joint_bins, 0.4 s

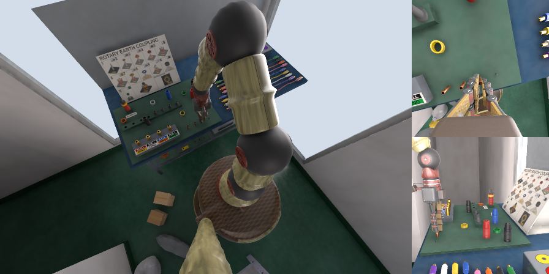R joints 8 9 36 108 0 26 5, 475 -62 917, 0 0 -100, -23 -97 0, 6. Torso joints 268. Camera 30 162 1737, 36 -20 -91, -48 -88 0

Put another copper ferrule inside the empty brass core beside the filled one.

128 120 123 131 128 137 128 0 128
